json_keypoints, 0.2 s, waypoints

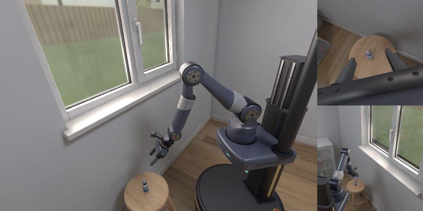R 583 -32 695, 65 -3 -76, -5 -100 0, 70. Camera 569 665 1395, -7 -89 -45, -99 12 -8
{"arm": {"points": [505.7, -27.7, 786.7, 585.4, 13.3, 694.9, 580.8, -77.0, 695.2]}}

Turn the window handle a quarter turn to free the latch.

{"arm": {"points": [502.3, -39.3, 840.1, 582.9, -0.4, 748.2, 576.0, -90.5, 748.6]}}
